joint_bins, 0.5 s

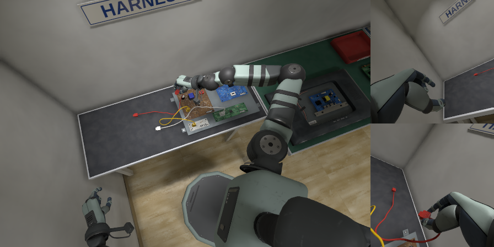R joints 82 101 86 120 26 20 -70, 457 -434 182, 30 10 -95, 94 -20 28, 7, tips 13 25 105, 13 53 106, 5 37 55, -8 35 49. L joints 116 58 63 120 18 10 -55, 521 96 294, 20 -46 -86, -81 41 -41, 21, tips 13 -16 104, 13 -63 105, 5 -37 62, -8 -34 55. Torso joints 764. Base. Camera 270 -3 985, 11 -33 -94, -94 -35 1

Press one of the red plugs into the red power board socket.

120 164 127 122 114 90 32 0 128 128 128 128 128 128 128 128 128 128 128 128 128 128 128 128 128 128 128 66 128 128 128 128 128 128 128 128 128 128 128 128 128 128 128 128
